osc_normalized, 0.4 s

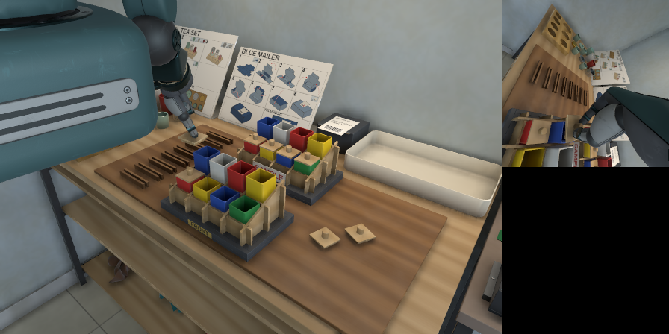R 375 254 193, 29 -15 -94, 45 89 0, 3, tips 15 33 125, 16 57 126, 6 45 63. Base. Camera 19 -326 498, 57 64 -51, 75 -67 0

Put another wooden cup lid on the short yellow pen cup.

[-0.081, -0.304, -0.290, 0.002, 0.032, -0.151, 1.00, 0.000, 0.000, 0.000, 0.000, 0.000, 0.000, 0.000, 0.000, 0.000, 0.000, 0.000, 0.000]
